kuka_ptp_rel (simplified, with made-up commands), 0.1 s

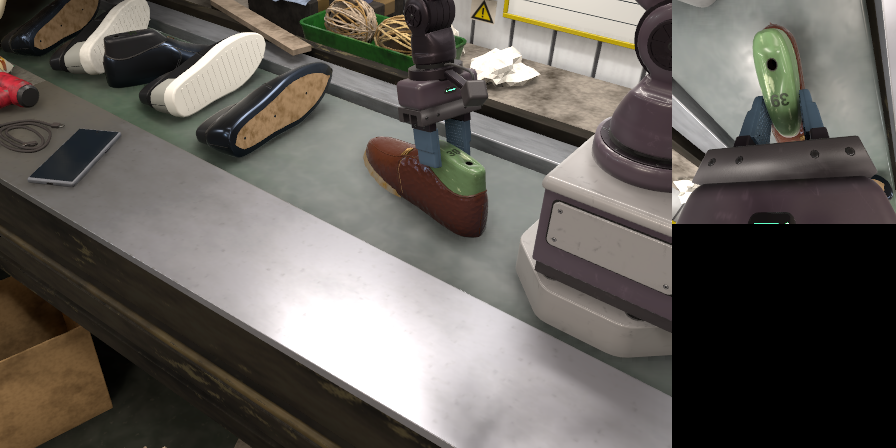R joints 2 36 -1 127 9 33 7, 261 -3 72, -27 9 -96, 32 95 0, 37. Camera -171 699 546, 54 -60 -59, -75 -66 -1

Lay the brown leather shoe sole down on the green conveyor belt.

PTP_REL {A1 -0.02, A2 0.16, A3 0.03, A4 0.06, A5 0.03, A6 -0.23, A7 0.00}
GRIP(56.7)
